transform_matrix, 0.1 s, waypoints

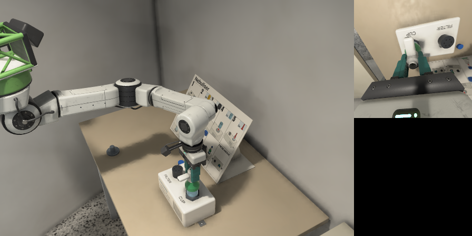R 674 -410 949, -2 0 -100, 30 95 -1, 28. Base. Camera 120 -950 1758, 55 59 -59, 71 -70 -5
matrix: -0.954 0.299 -0.022 0.674 0.299 0.954 -0.001 -0.410 0.021 -0.008 -1.000 0.949; gripper: 0.028
base: 0.000 0.000 0.000

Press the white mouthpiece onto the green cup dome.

matrix: -0.954 0.299 -0.018 0.674 0.299 0.954 0.007 -0.410 0.019 0.001 -1.000 0.949; gripper: 0.041
base: 0.001 0.000 0.000
